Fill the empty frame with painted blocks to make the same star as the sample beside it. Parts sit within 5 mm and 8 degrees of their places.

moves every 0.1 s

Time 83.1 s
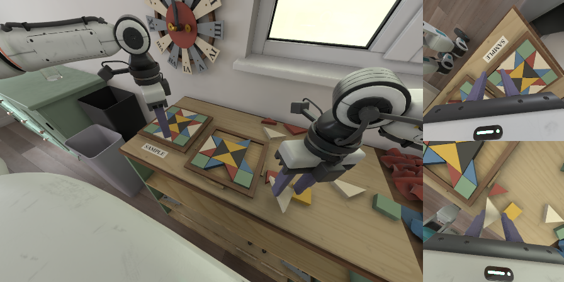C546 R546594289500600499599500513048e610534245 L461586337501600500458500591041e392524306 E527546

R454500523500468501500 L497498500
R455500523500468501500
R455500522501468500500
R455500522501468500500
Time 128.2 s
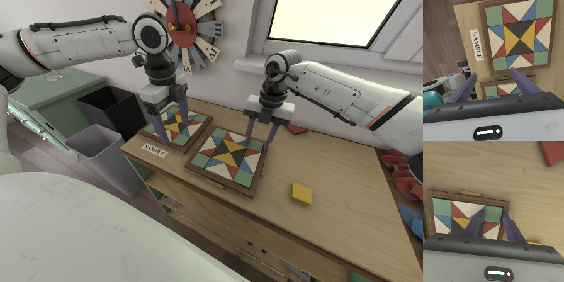C546 R542600334501600500589499455056e577537268 L471585335500600500546500589100e399525313 E527546

R500497500
R501494499
R506491494
R512489488500500500540
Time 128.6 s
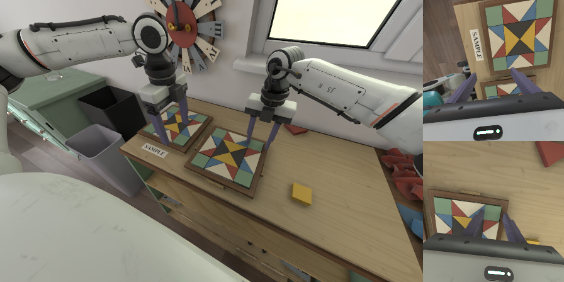C547 R543598333501600500589499454056e578535267 L471585335500600500546500589100e399525313 E527546

R519492479500500501540
R526496472500500501540
R532499466499500500540
R534500463499500500540
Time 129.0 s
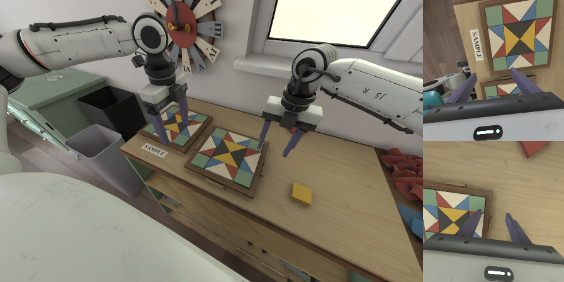C546 R553595322500600500589500454081e594535259 L471585335500600500546500589100e399525313 E527546

R535500461
R535500461
R535500462
R535500462
